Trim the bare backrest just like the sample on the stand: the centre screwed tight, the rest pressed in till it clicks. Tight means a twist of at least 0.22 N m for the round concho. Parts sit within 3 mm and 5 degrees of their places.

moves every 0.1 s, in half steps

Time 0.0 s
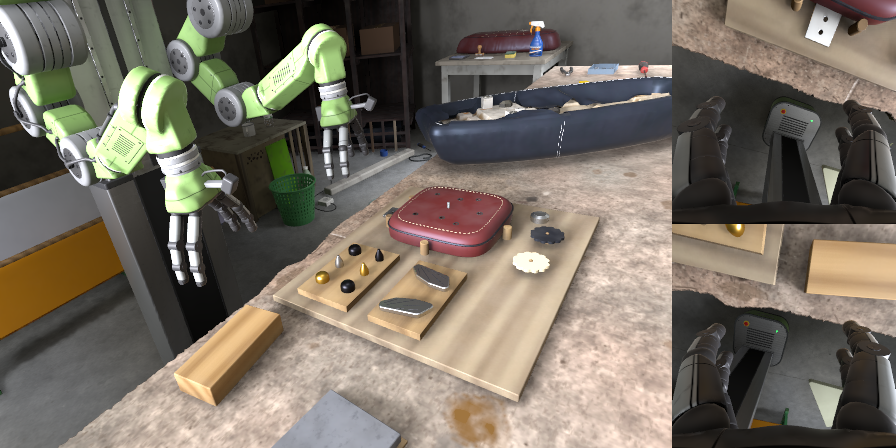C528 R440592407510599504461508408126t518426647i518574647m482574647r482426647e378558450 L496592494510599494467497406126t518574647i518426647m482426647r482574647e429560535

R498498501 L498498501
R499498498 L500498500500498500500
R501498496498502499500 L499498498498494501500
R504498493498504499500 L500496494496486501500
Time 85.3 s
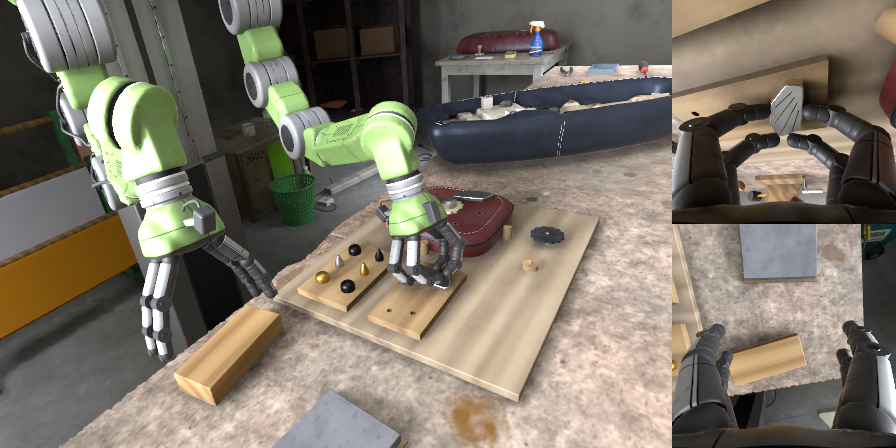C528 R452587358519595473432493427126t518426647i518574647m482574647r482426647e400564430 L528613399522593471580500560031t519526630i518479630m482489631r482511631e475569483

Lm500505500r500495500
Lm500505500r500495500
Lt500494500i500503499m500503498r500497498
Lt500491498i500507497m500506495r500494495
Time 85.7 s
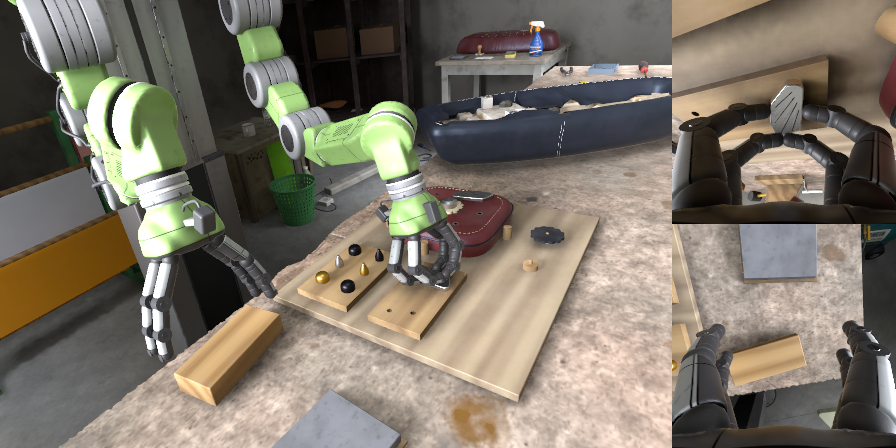C528 R452587358519595474432493427126t518426647i518574647m482574647r482426647e400564430 L528613399522593471580500560031t519525630i518479630m482493631r482507631e475569483

Lt500489497i500511495m500509493r500491493
Lt500492497r500492494
Lt500491497i500513495m500509495r500490495
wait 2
L498492501
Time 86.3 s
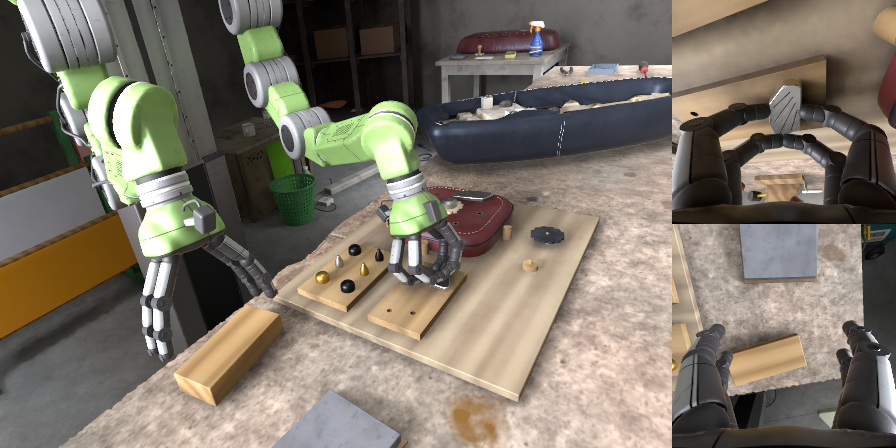C528 R452587358519595473432493427126t518426647i518574647m482574647r482426647e400564430 L528613400522593471580500560027t519522630i518479630m482494630r482505630e475569483

L498480501
L500466500t500492497i500511495m500508495r500492495
L499454504t500495498i500508497m500505497r500495497
L504444513m500505498r500496498
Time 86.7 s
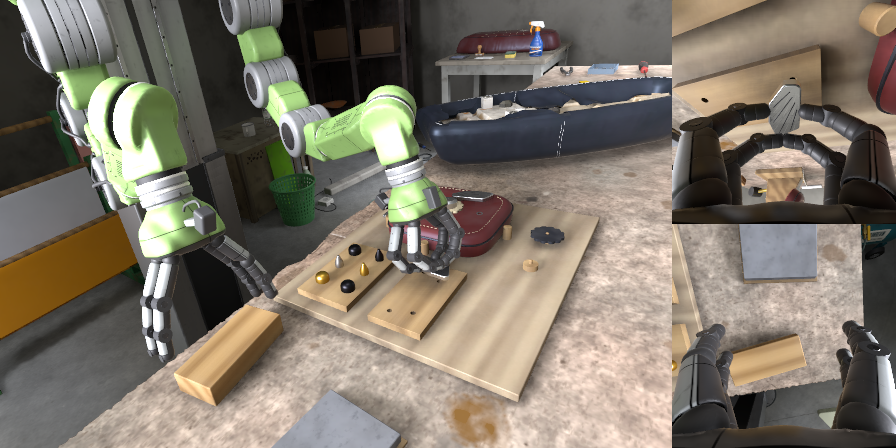C528 R452587358519595474432493427126t518426647i518574647m482574647r482426647e400564430 L528607400522593471580500560027t519521631i518479631m482494630r482505630e475567482

L509442524t500494498i500510496m500506497r500495497
L518456549m500507496r500494496
L528472571t500493497i500512495m500508496r500493496
L535482586t500492496i500513495m500509495r500492495
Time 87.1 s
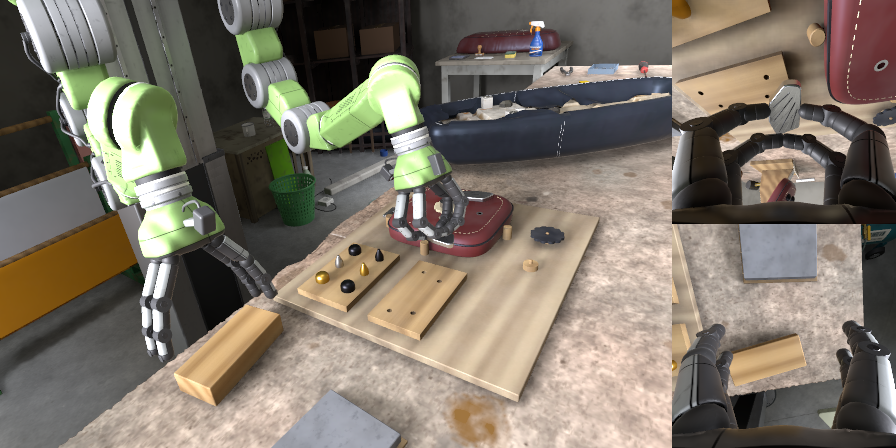C528 R452587358519595474432493427126t518426647i518574647m482574647r482426647e400564430 L532597409522593471580500560027t519522631i518479631m482494630r482505630e476567486

L536486592t500491496i500514494m500510494r500491494
L536490590
L534494582i500513494
L524506562
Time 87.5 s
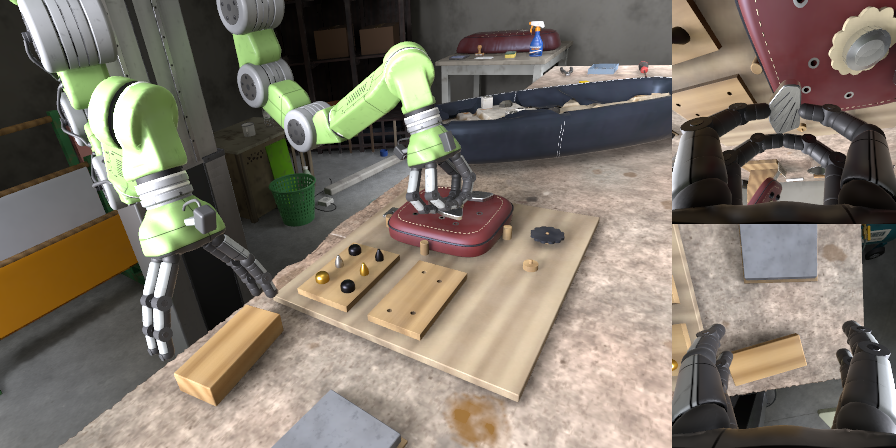C528 R452587358519595474432493427126t518426647i518574647m482574647r482426647e400564430 L540595429522593470580501560026t519521631i518479631m482494630r482505630e477569496

L515518539
L508522521
L503520510
L499514504
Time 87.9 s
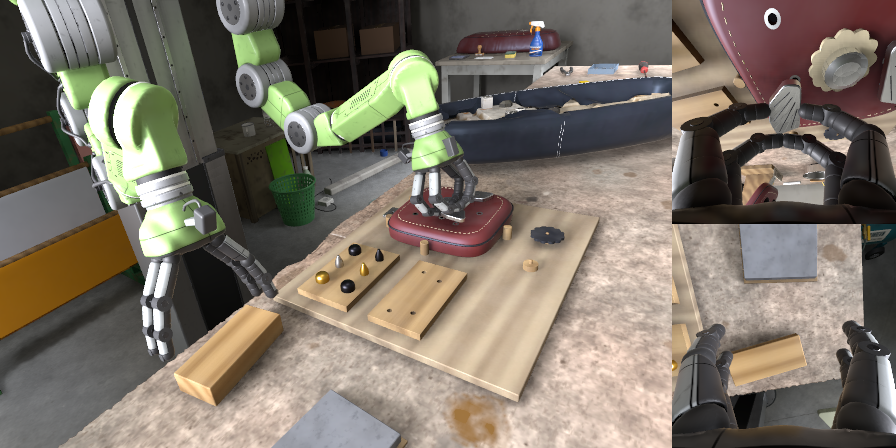C528 R452587358519595473432493427126t518426647i518574647m482574647r482426647e400564430 L542600432522593471580500560026t519521631i518479631m482494630r482505630e476571499

hold
hold
hold
L499500502499498498500
L501504504499496498500
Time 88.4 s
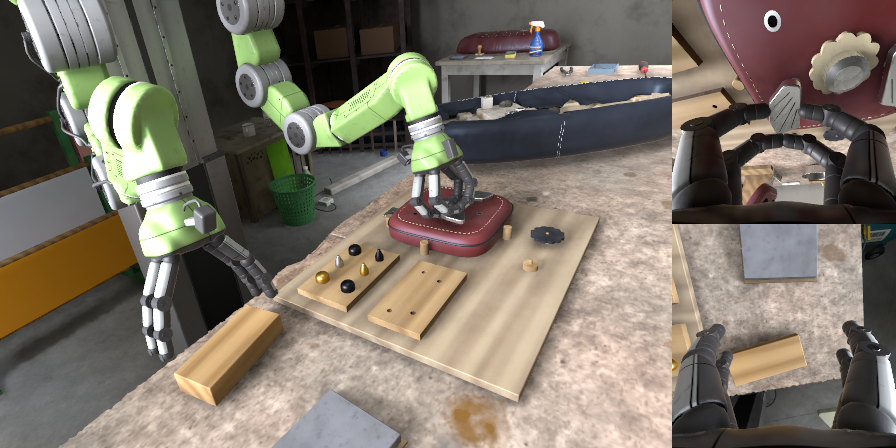C528 R452587358519595473432493427126t518426647i518574647m482574647r482426647e400564430 L542600433522593471579500561026t519521631i518479631m482494630r482505630e476571499

L501508504500496500500
L499508504
L499510502
L499510502
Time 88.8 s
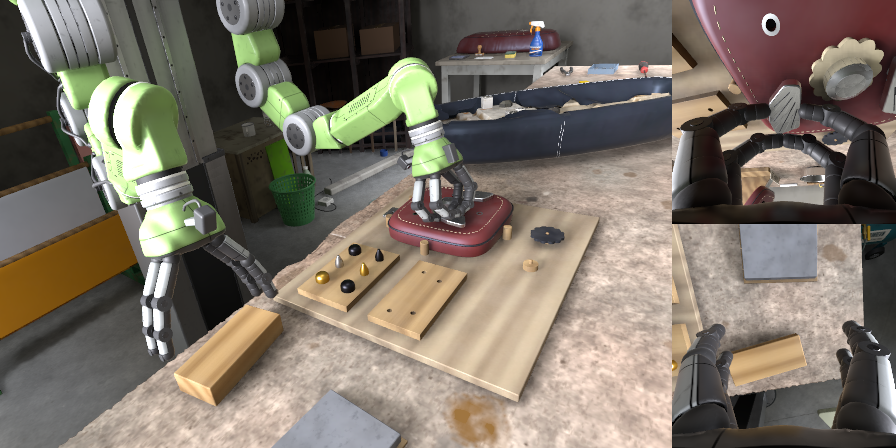C528 R452587358519595473432493427126t518426647i518574647m482574647r482426647e400564430 L542603433523593471578500562026t519521631i518479631m482494630r482505630e475572500

L498508501
L498508501
L499506502
L499502502
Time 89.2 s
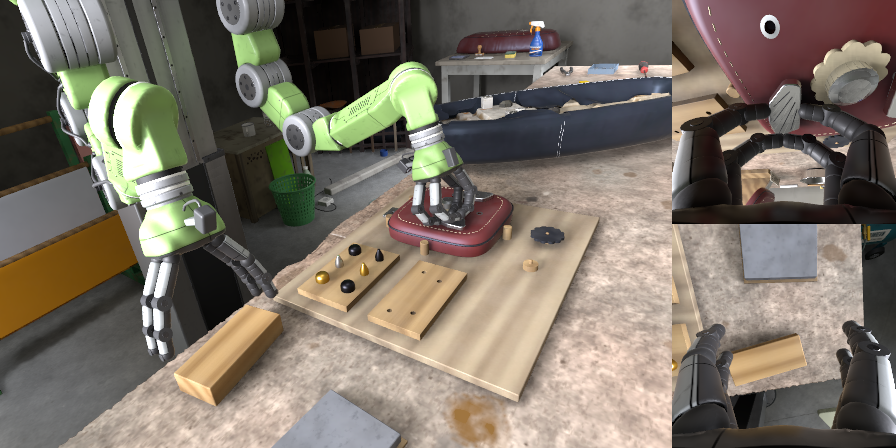C528 R452587358519595473432493427126t518426647i518574647m482574647r482426647e400564430 L542604433523593471578500562026t519521631i518479631m482494630r482505630e475573500

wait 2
Lt500492496i501512495m500509495r500492495
Lt500496498i500505498m500504498r500496498
Lt500501500i500500501m500500501r500500501
Li500499500m500499500r500501500
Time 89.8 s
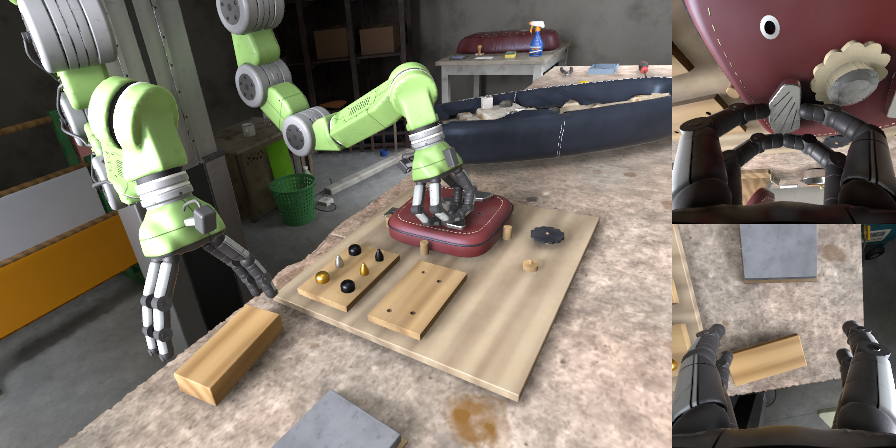C528 R452587358519595473432493427126t518426647i518574647m482574647r482426647e400564430 L542605433523593471578500562029t519523631i518478631m482493631r482506631e475573500

Lt500502500i500499500m500498500r500502500
Lt500502500i500498500m500498499r500502499
Lt500504500i500496500m500496500r500504500
Lt500504500i500496500m500496500r500504500
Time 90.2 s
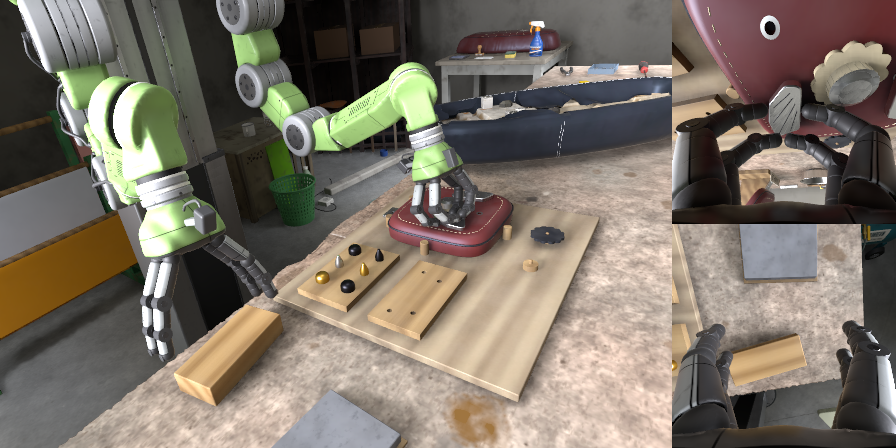C528 R452587358519595473432493427126t518426647i518574647m482574647r482426647e400564430 L542605433523593472578500562033t519525631i518476631m482491630r482509630e475573500

Lt500501500m500496500r500504500
Lt500498500i500499500
Lt500497500
Lt500496500i500501500m500496500r500504500
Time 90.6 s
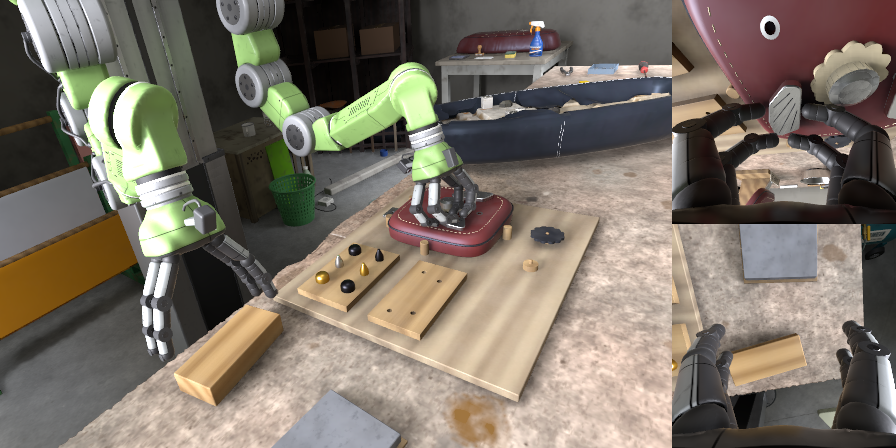C528 R452587358519595473432493427126t518426647i518574647m482574647r482426647e400564430 L542605433523593471578500562036t519525631i518473631m482487630r482512630e475573500

Lt500496499i500503499m500493500r500507500
L499494502t499501499i500498499m500489500r500511500
L498488501i500499499r500509500
L498484501i500500499
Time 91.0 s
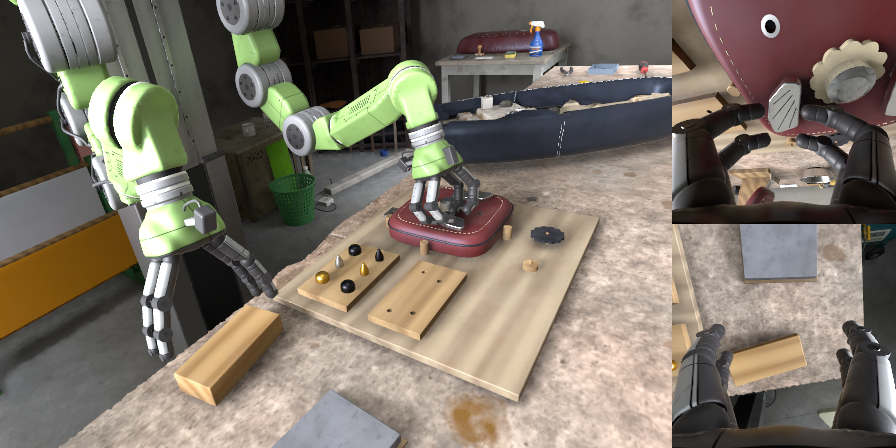C528 R452587358519595473432493427126t518426647i518574647m482574647r482426647e400564430 L542603433523593471578500562035t518525630i518473630m482477630r482523630e475573500

L498482501i500502500
L492486500
L481492499
L474496497
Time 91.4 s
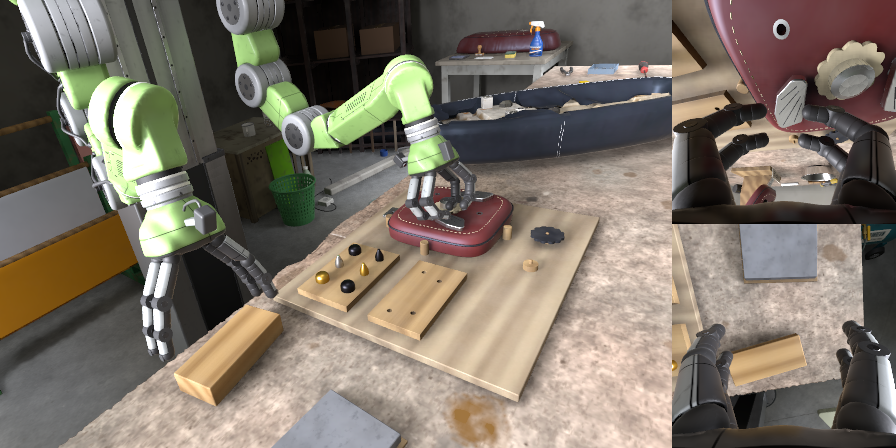C528 R452587358519595473432493427126t518426647i518574647m482574647r482426647e400564430 L540601433523593471578500562034t518525630i518475630m482476630r482524630e474572500

L472500496
L479504498
L491504498
L498502501
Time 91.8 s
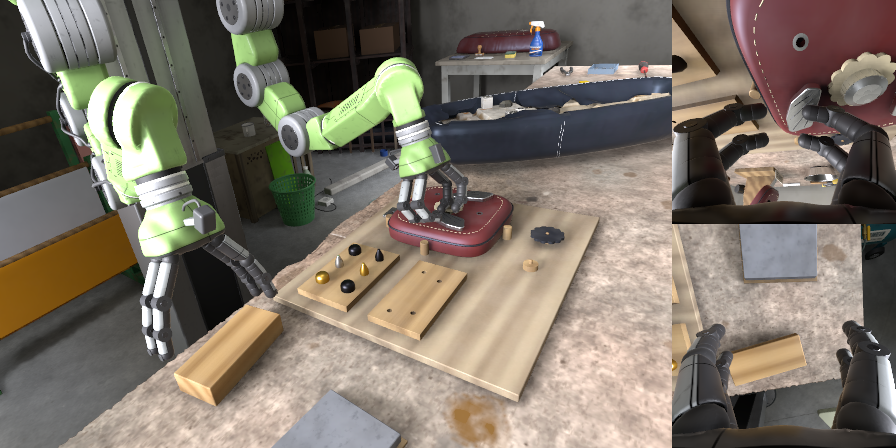C528 R452587358519595473432493427126t518426647i518574647m482574647r482426647e400564430 L536602432523593471578500562034t518525630i518475630m482476630r482524630e472573500

hold
hold
hold
L499500502
L499506502
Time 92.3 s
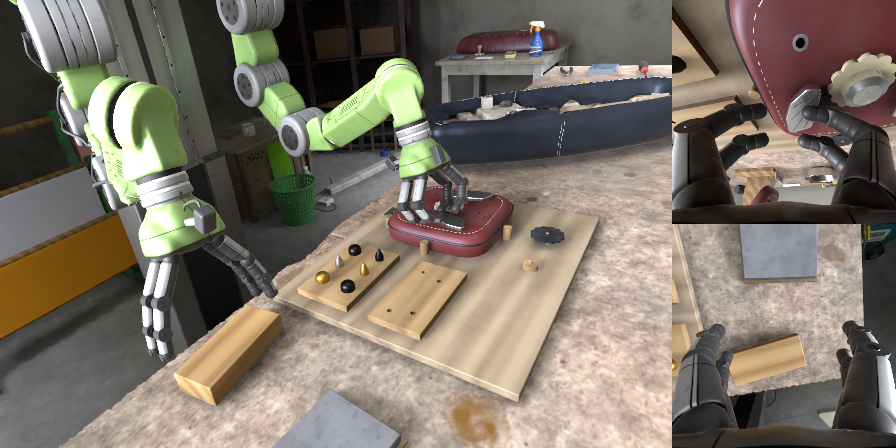C528 R452587358519595473432493427126t518426647i518574647m482574647r482426647e400564430 L537602432523593471578500562034t518525630i518475630m482476630r482524630e472573501

L498510501
L498512501
L498516501t500500501
L498520501t500500502
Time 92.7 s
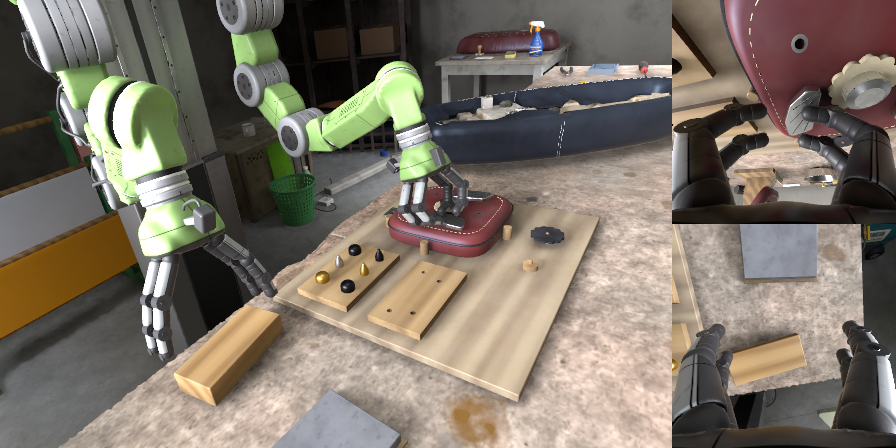C528 R452587358519594473432493427126t518426647i518574647m482574647r482426647e400564430 L537603432523593471578499562033t518524628i518475630m482476630r482524630e472573501

L496522501t501500503
L496526501t501500504
L496528501t501501505
Lt500501506
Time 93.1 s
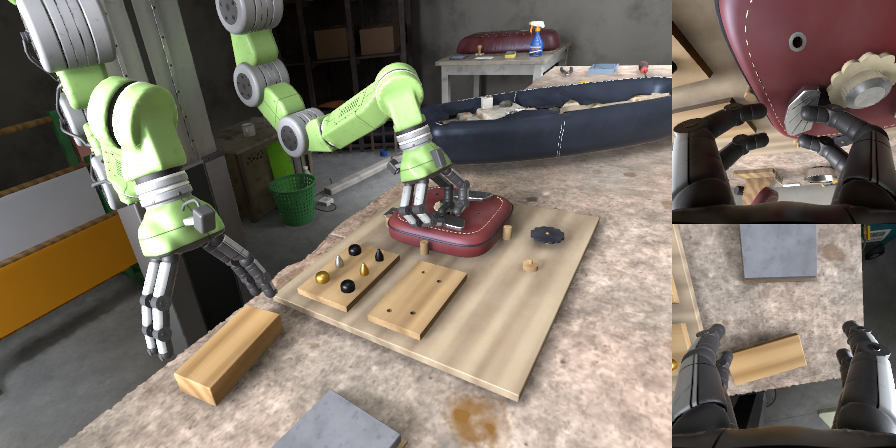C528 R452587358519594473432493427126t518426647i518574647m482574647r482426647e400564430 L537604432525593472578498562032t519523627i518475630m482476630r482524630e472573500

L492528502
Lt500502507
Lt500503507
Lt500503508
hold
L494526502t500504508
L494520502t500504508
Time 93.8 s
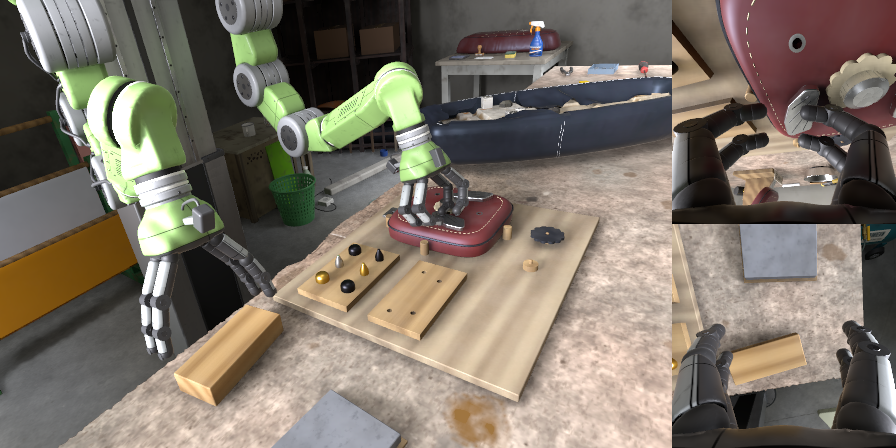C528 R451587358519594473432493427126t518426647i518574647m482574647r482426647e400564430 L537603432525593473578498562032t518523629i518475630m482476630r482524630e472573500

L494508500t500505508
L496490499
L496472501
L501456502
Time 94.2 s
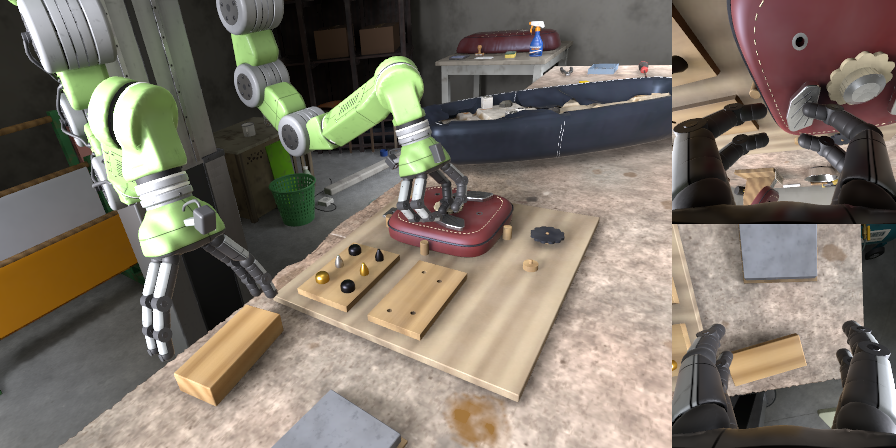C528 R452587358519595473432493427126t518426647i518574647m482574647r482426647e400564430 L536600432523593472578499562036t518527637i518475630m482476630r482524630e473572500

L499452502t500499496
L499460502t500497494
L497474503
L499488502
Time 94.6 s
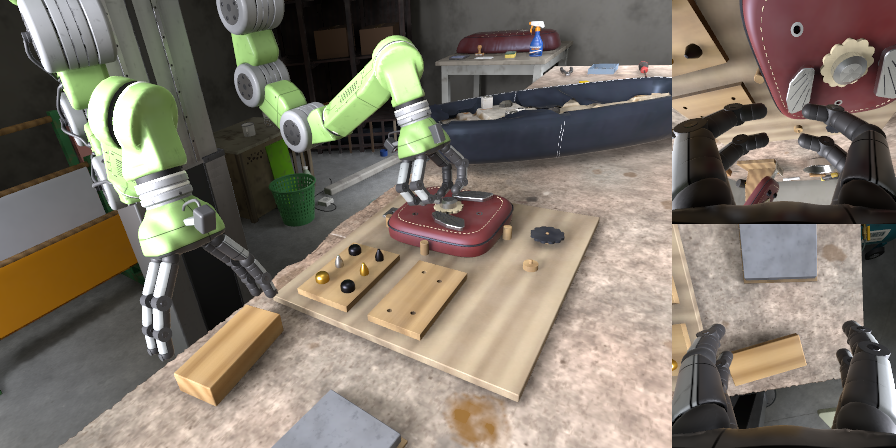C528 R452587358519594473432493427126t518426647i518574647m482574647r482426647e400564430 L536592432523593471578500562034t518525632i518475630m482476630r482524630e474570499

hold
hold
hold
Li500500501m500499501r500501501
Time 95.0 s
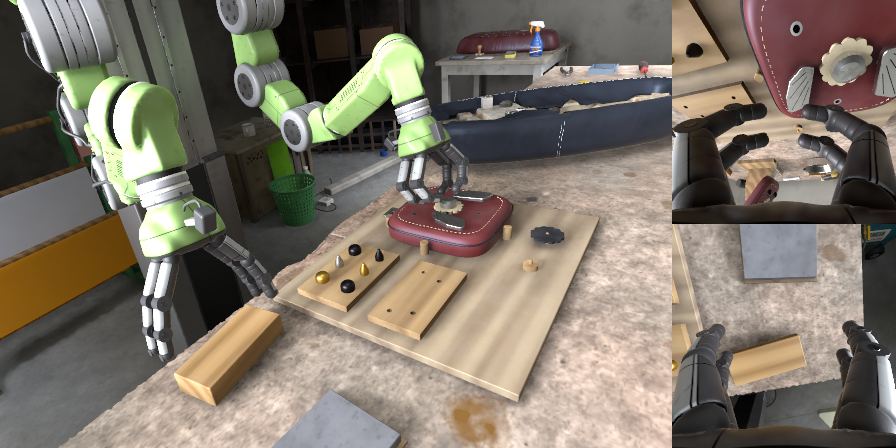C528 R452587358519595473432493427126t518426647i518574647m482574647r482426647e400564430 L537592432523593471578500562034t518525631i518475630m482476630r482524630e474569498

Lt500508507i500492508m500492508r500508508
Lt500523515i500476516m500475516r500525516
Lt500540515i500463515m500463515r500537515
Lt500538507i500461507m500461507r500539507
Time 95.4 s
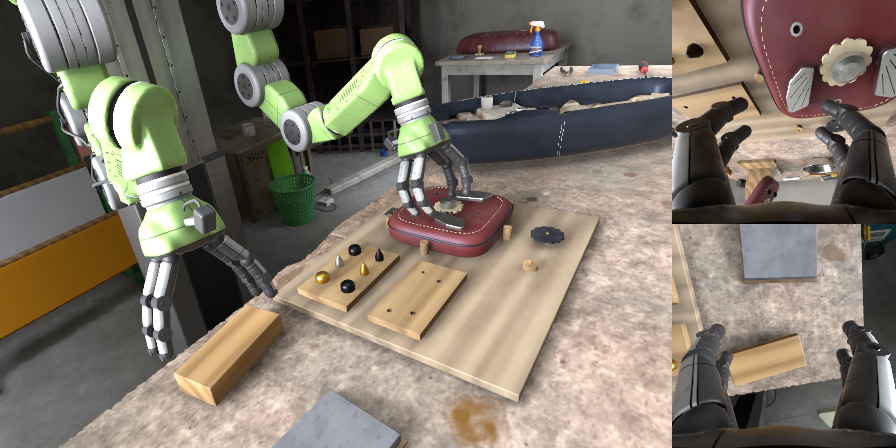C528 R452587358519595473432493427126t518426647i518574647m482574647r482426647e400564430 L536592432523593471578500562096t518557648i518445647m482445647r482555647e474569498

Lt500525501i500474501m500474501r500526501
Lt500511499
hold
hold
L496498499t500495500i500504500m500504500r500496500
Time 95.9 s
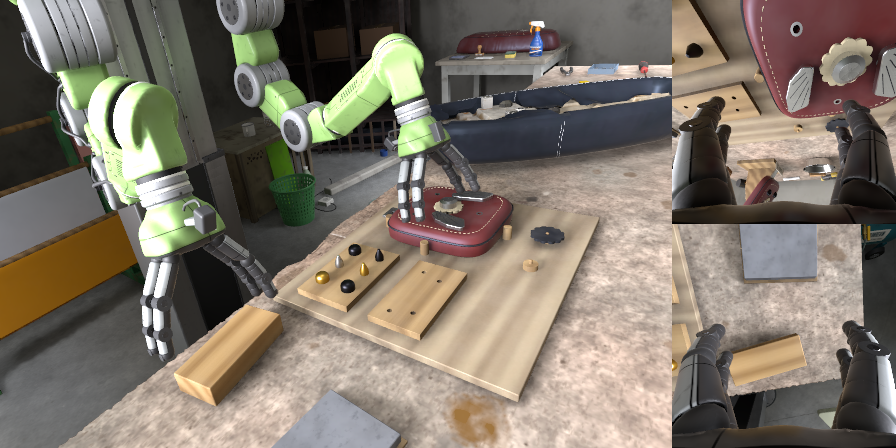C528 R452587358519595473432493427126t518426647i518574647m482574647r482426647e400564430 L536592432523593471578500562126t518574647i518426647m482426647r482574647e474569498

L493500498t500489500i500510500m500510500r500490500
L491500496500502500500t500489500i500511500m500511500r500489500
L488500493t500491499i500510499m500510499r500490499
L483500492t500494499i500510499m500510499r500490499
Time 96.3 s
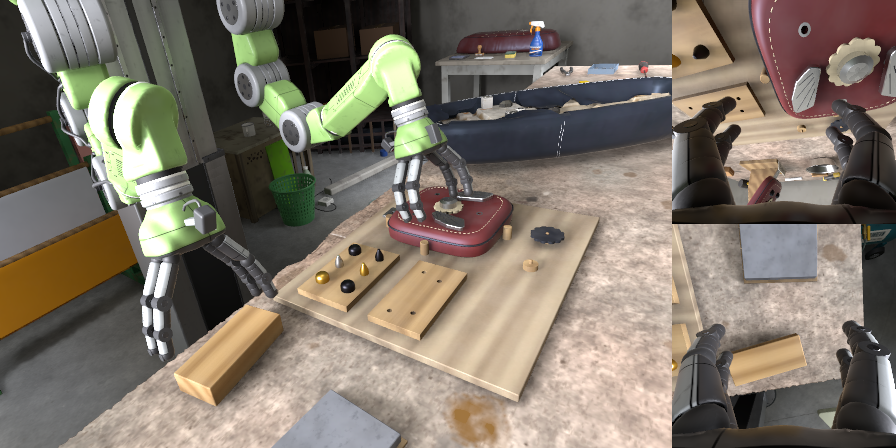C528 R452587358519595473432493427126t518426647i518574647m482574647r482426647e400564430 L534592430522593471579500561104t518560647i518440647m482440647r482560647e474570498

L481502491500502500500t500495500i500511500m500511500r500489500
L478502490t500495500i500512500m500512500r500488500
L475502486500502500500t500494500i500512500m500512500r500488500
L472504483500504500500t500492500i500512500m500512500r500488500
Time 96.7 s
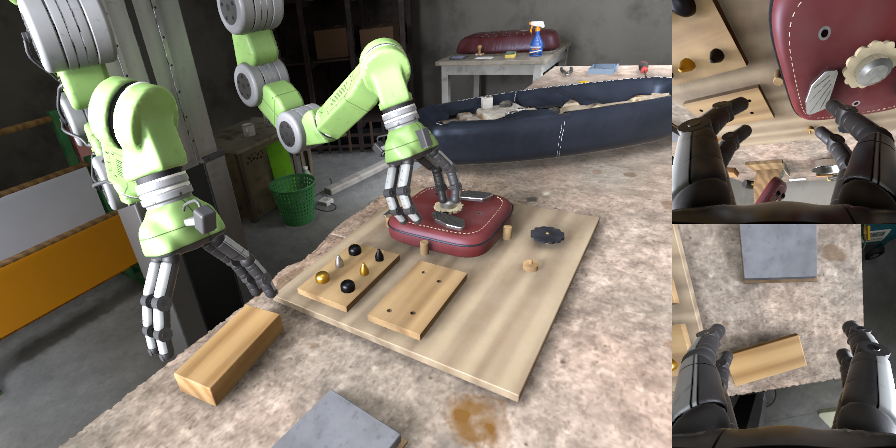C528 R452587358519595473432493427126t518426647i518574647m482574647r482426647e400564430 L530593428522593471580500561086t518554647i518452647m482452647r482548647e472570498

L470504482t500492500i500512500m500512500r500488500
L467504480500504500500t500491500i500512500m500512500r500488500
L463504479t500491500i500512500m500512500r500488500
L463504479501504502500t500491500i500512500m500512500r500488500
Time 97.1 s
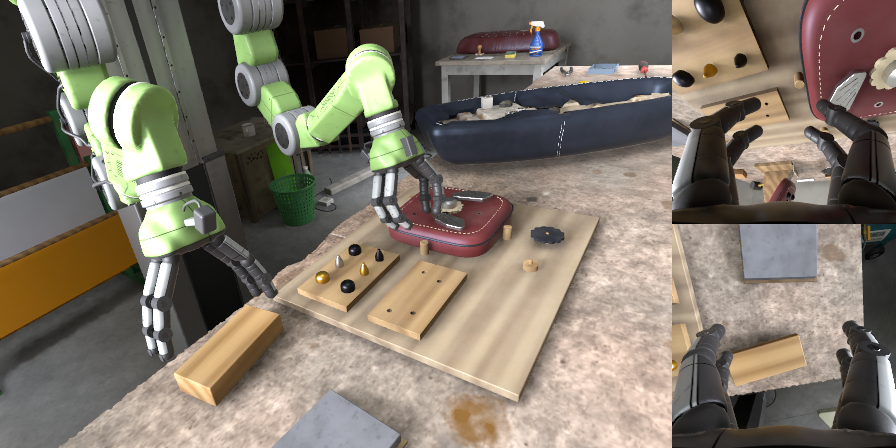C528 R452587358519595473432493427126t518426647i518574647m482574647r482426647e400564430 L522594422522593471581499558058t518542647i518468647m482468647r482532647e469571497

L463504479501504502500t500490500i500512500m500512500r500488500
L462504477500504500500t500488500i500505500m500505500r500495500
L462504477500504500500t500488500i500505500m500505500r500495500
L462504477498504501500t500488500i500503500m500504500r500497500
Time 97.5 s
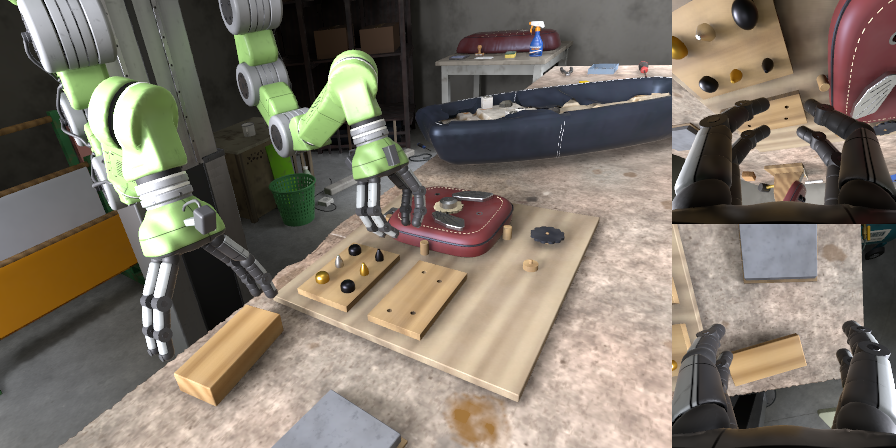C528 R452587358519595473432493427126t518426647i518574647m482574647r482426647e400564430 L514595417520593471583499556035t518528647i518477647m482476647r482523647e467571495

L462504477498504501500t500498500i500506499m500506499r500494499
L463504479500504500500t500496498i500511497m500511497r500489497
L465504479501504502500t500499500i500501500m500501500r500499500
L468504482501504502500t500494499i500504499m500504499r500496499
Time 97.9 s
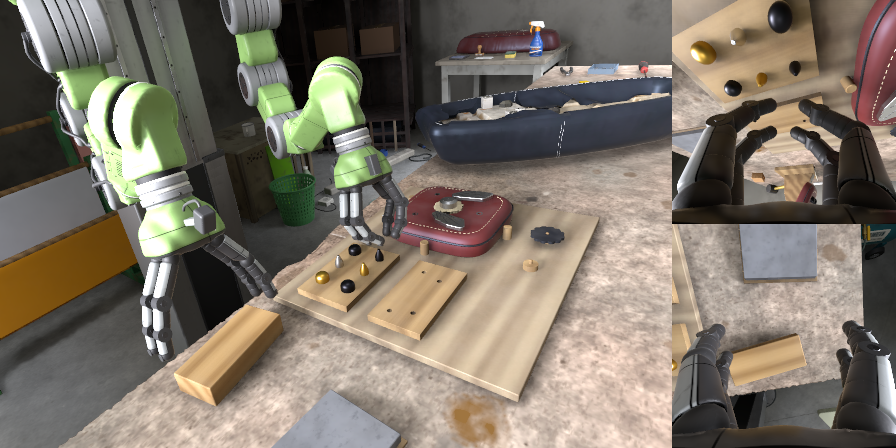C528 R452587358519595473432493427126t518426647i518574647m482574647r482426647e400564430 L507596412519594470584500553024t518523646i518483646m482483646r482517646e465571494

L473504485500504500500t500500501i500495502m500495502r500505502
L478506488t500499501i500496501m500496501r500504501
L481506491498502501500
L483508492t500499500
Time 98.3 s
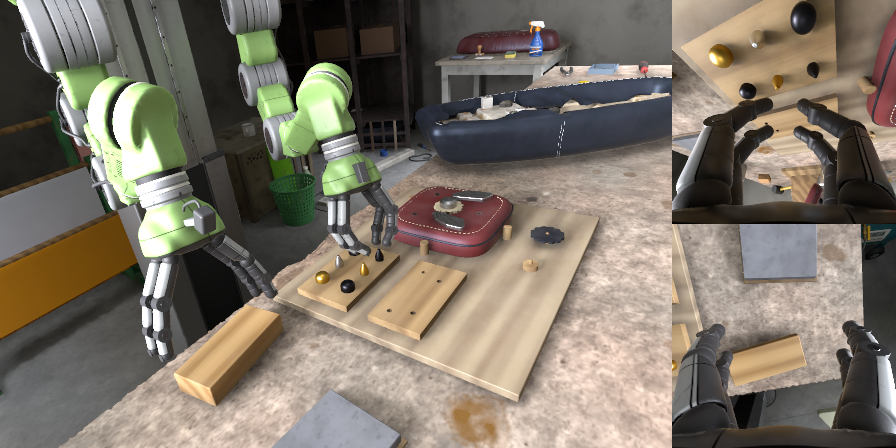C528 R452587358519595473432493427126t518426647i518574647m482574647r482426647e400564430 L503598410519594470585500552026t518522647i518480647m482480647r482520647e463572493

L486512494500502500500
L491512496
L496512499
L498508501
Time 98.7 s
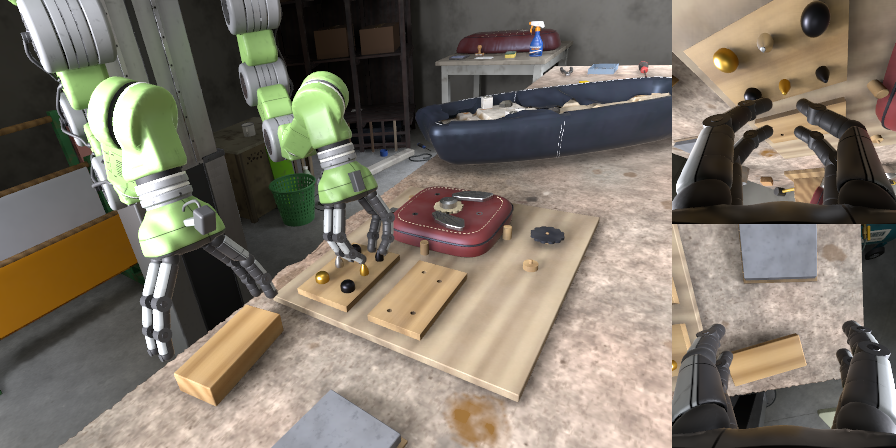C528 R452587358519595474432493427126t518426647i518574647m482574647r482426647e400564430 L500601408518594470586500551026t518521647i518479647m482479647r482521647e463573493

L499506502
hold
hold
hold
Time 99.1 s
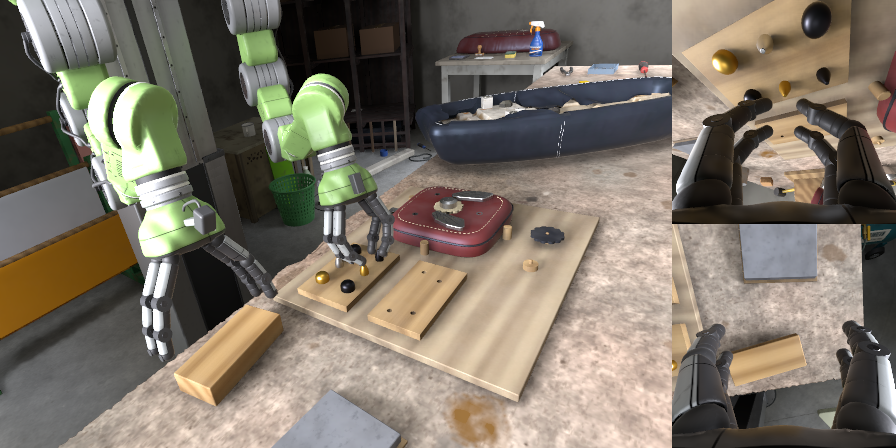C528 R452587358519595473432493427126t518426647i518574647m482574647r482426647e400564430 L500601408518594470586500551026t518521647i518479647m482479647r482521647e462573493

L499508502
L501516502
L501522502
L501522502
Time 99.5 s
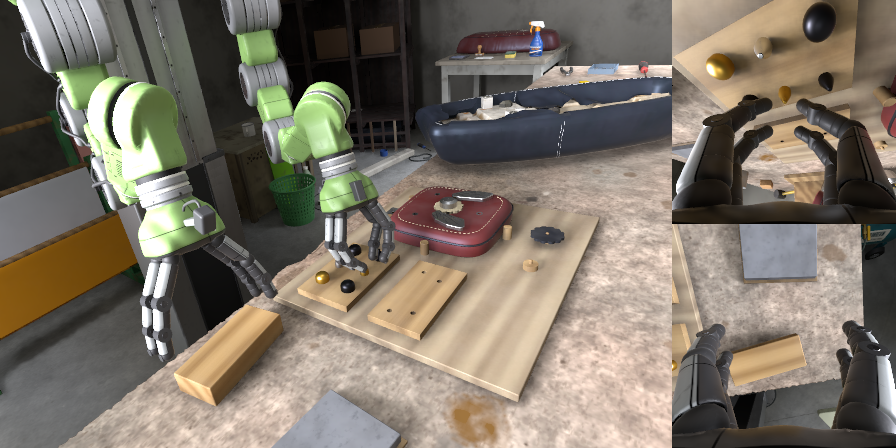C528 R452587358519595474432493427126t518426647i518574647m482574647r482426647e400564430 L501604408518594470586500551026t518521647i518479647m482479647r482521647e462574494

L499522502
L499516502
L499510504
hold
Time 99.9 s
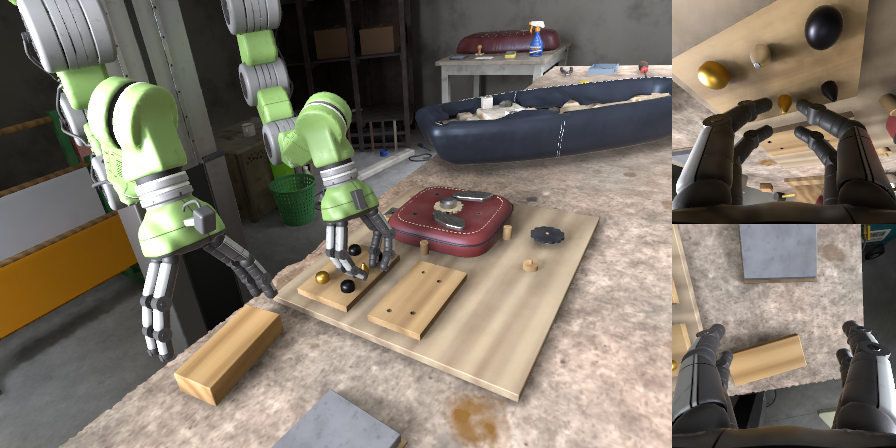C528 R452587358519595473432493427126t518426647i518574647m482574647r482426647e400564430 L500608408518594470586500551026t518521647i518479647m482479647r482521647e462575495

hold
Lt500497500i500503500m500503500r500497500
Lt500495500i500505500m500505500r500495500
Li500505500m500505500r500495500
Lt500495500i500505500m500505500r500495500
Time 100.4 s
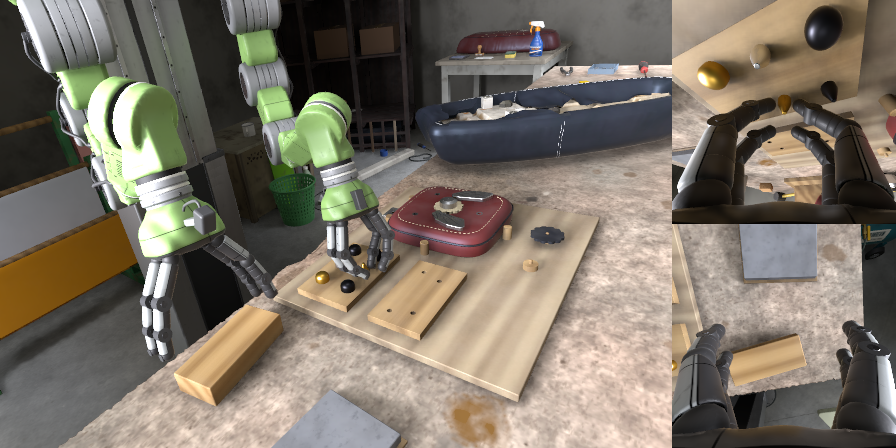C528 R452587358519595474432493427126t518426647i518574647m482574647r482426647e400564430 L500608408518594470586500551017t518516647i518483647m482484647r482516647e462575495

Lt500495500i500505500m500505500r500495500
Lt500495500i500505500m500505500r500495500
Lt500501500i500501500m500505500r500495500
Lt500501500m500505500r500495500
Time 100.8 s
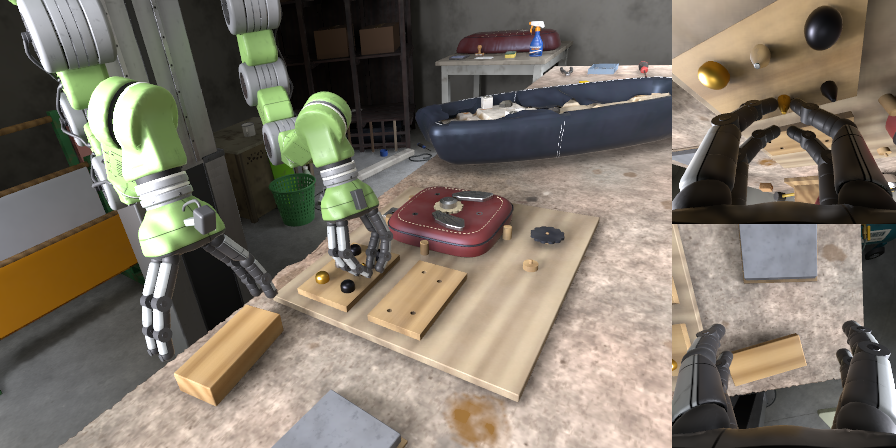C528 R452587358519595473432493427126t518426647i518574647m482574647r482426647e400564430 L500608408518594470586500551013t518514647i518486647m482489647r482511647e462575495

Lm500505500r500495500
Lm500505500r500495500
Lt500497499i500505499m500503499r500497499
Lt500492497i500511496m500508496r500492496
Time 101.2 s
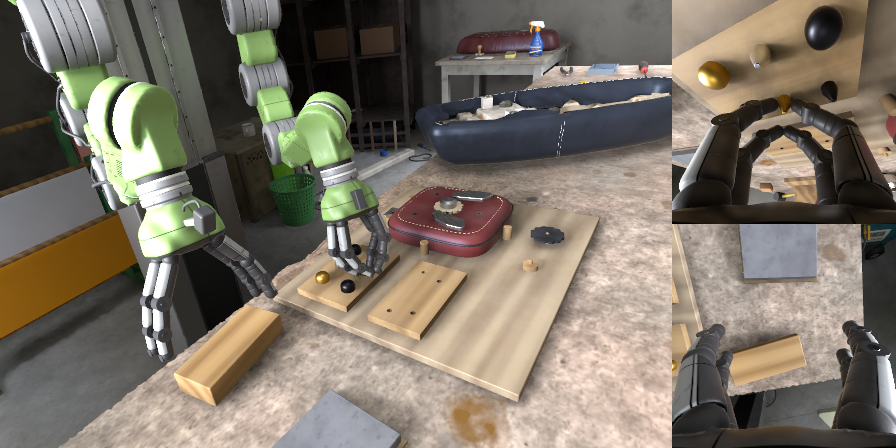C528 R452587358519595474432493427126t518426647i518574647m482574647r482426647e400564430 L500608408518594470586500551012t518514647i518486647m482493647r482507647e462575495

Lt500489495i500517493m500514492r500486492
Lt500488495i500517492m500515492r500485492
Lt500488495i500517492
hold
hold
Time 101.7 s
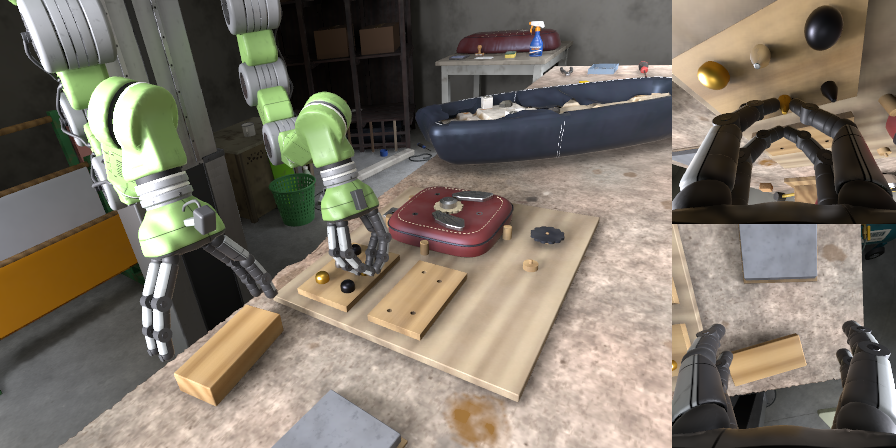C528 R452587358519595473432493427126t518426647i518574647m482574647r482426647e400564430 L500608408518594470586500551009t518513646i518488646m482495646r482505646e462575495

L501488502
L501476502
L499464502
L503456503
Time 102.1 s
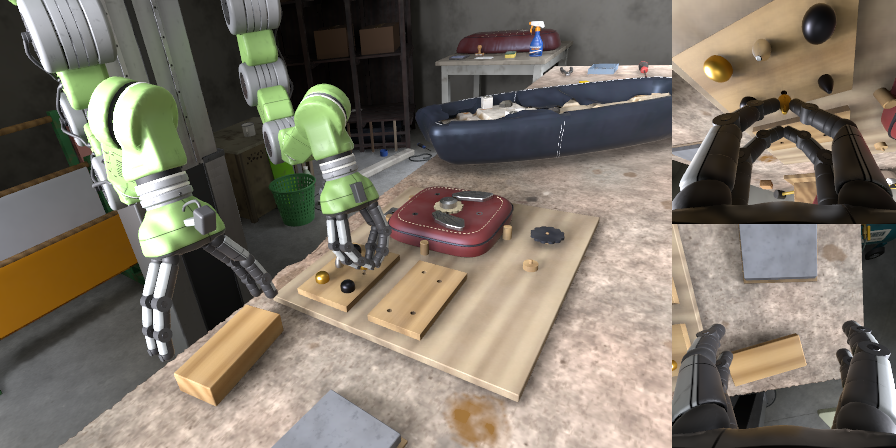C528 R452587358519595474432493427126t518426647i518574647m482574647r482426647e400564430 L501604408518594470586500551009t518513646i518488646m482495646r482505646e462574494

L522454512500496500500
L544460525501492502500
L567474539501488502500
L582484547500484500500
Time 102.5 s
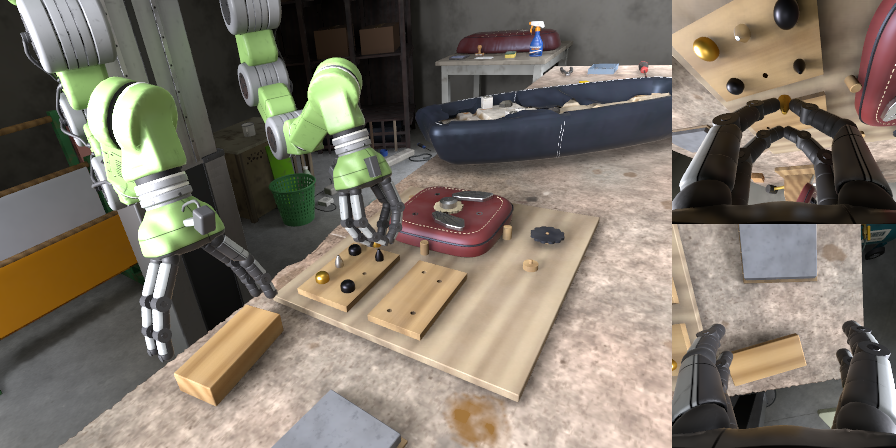C528 R452587358519595474432493427126t518426647i518574647m482574647r482426647e400564430 L507596412519594470584500555009t518513646i518488646m482495646r482505646e466571493

L589490550500482500500
L589488550500482500500
L589488550499482498500
L589488552501482498500
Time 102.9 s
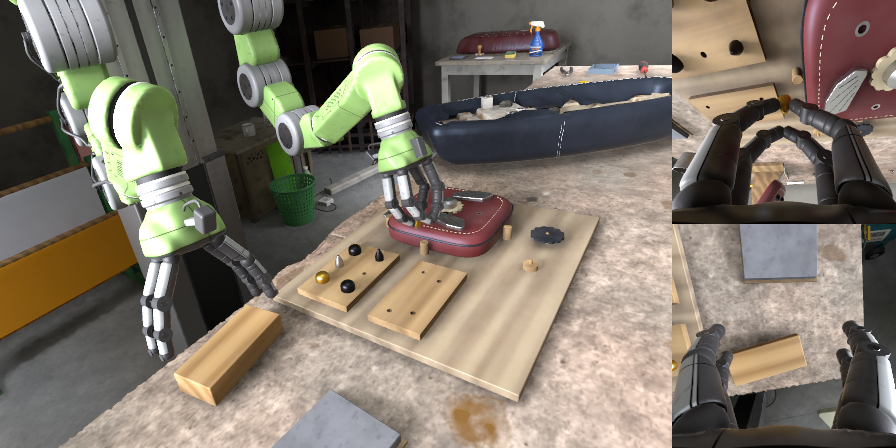C528 R452587358519595474432493427126t518426647i518574647m482574647r482426647e400564430 L529594423523594473575501566009t518513646i518488646m482495646r482505646e472570494

L589488552502482499500
L589488550499482498500
L588490548499484498500
L582492547500484500500
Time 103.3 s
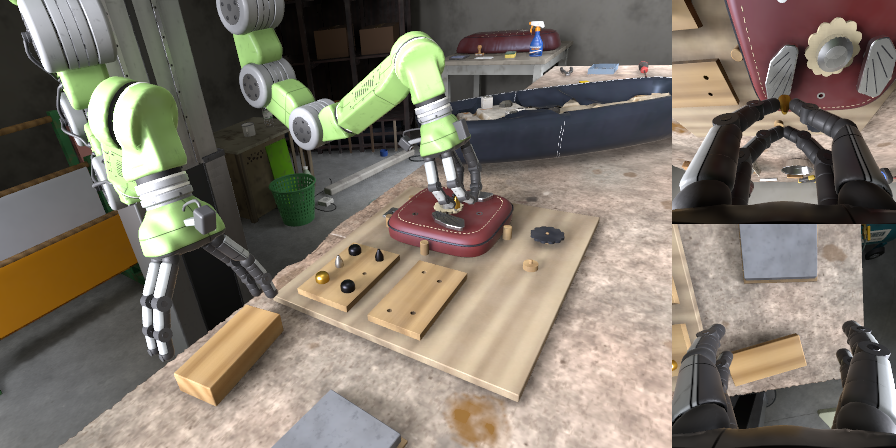C528 R452587358519595473432493427126t518426647i518574647m482574647r482426647e400564430 L549592433526594476566501575009t518513646i518488646m482495646r482505646e481567495

L565502538500486500500
L543514525501490498500
L520522513
L506520507
